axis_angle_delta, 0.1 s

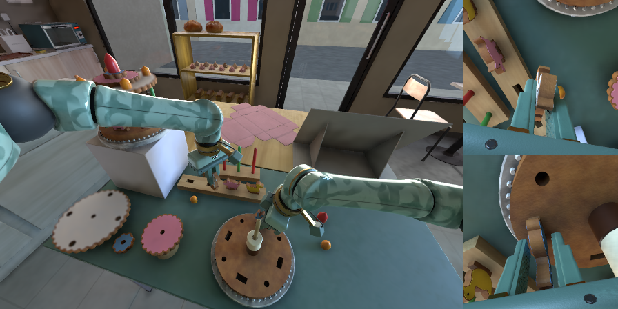R 408 -92 68, 15 29 -94, -89 46 0, 26. L 506 57 140, -1 -1 -100, -65 76 0, 12. Base. Head 0 41. Camera 169 0 535, 75 0 -66, 0 -100 0

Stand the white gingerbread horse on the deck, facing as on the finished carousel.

right position: 0.0 -0.1 0.3
left position: -0.1 -0.1 0.0; rotation: 0.00 0.02 -1.00 0.7; gripper: 0.8
base: 0.0 0.0 0.0
